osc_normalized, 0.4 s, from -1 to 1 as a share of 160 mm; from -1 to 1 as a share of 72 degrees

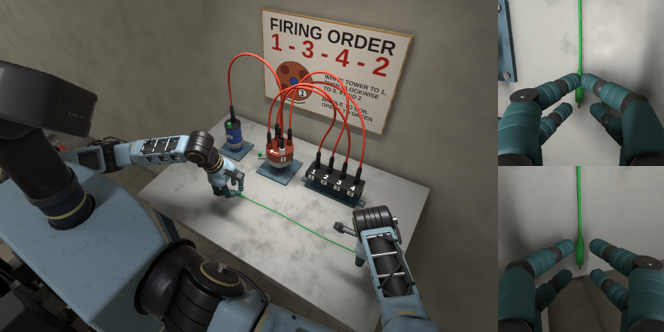R 458 -399 49, 30 -10 -95, 95 4 30, 14, tips 18 -14 131, 19 16 131, -19 18 131, -19 -18 131. L 448 34 48, 28 -18 -94, -96 -3 -28, 0, tips 18 6 130, 19 -7 130, -19 -17 131, -19 18 131. Base. Camera -8 -402 799, 54 44 -72, 57 -82 -7

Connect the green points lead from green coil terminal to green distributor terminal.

[0.000, 0.000, 0.000, 0.000, 0.000, 0.000, 1.00, 0.000, 0.022, -0.007, 0.000, -0.045, -0.010, 0.000, 0.000, 0.000, 0.000, 0.000, 0.000, 0.000, 0.000, 0.000, 0.000, 0.000, 0.000, 1.00, 0.000, 0.000, 0.000, 0.000, 0.000, 0.000, 0.000, 0.000, 0.000, 0.000, 0.000, 0.000, 0.000, 0.000, 0.000]
